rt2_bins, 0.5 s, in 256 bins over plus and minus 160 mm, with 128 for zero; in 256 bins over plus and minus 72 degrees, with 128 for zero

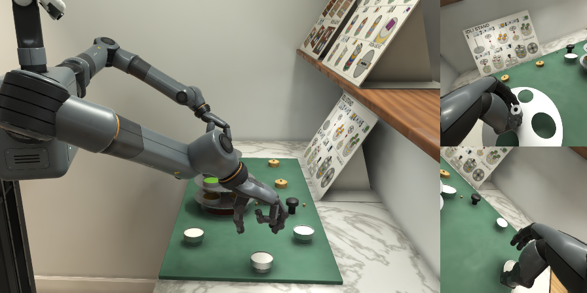R 563 -319 102, 0 4 -100, 100 1 0, 59, tips 17 9 124, 27 84 125, 6 85 125, -13 40 66. L 576 319 84, -6 -34 -94, -99 17 0, 15, tips 16 -30 123, 25 -63 125, 6 -60 124, -13 -40 61. Base. Camera 344 -1139 561, 15 94 -31, 99 -16 0

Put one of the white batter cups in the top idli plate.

0 130 106 106 125 129 128 99 128 128 128 128 128 128 128 128 128 128 128 128 117 54 180 129 128 132 254 129 125 127 128 129 127 128 129 128 128 127 126 128 128 128
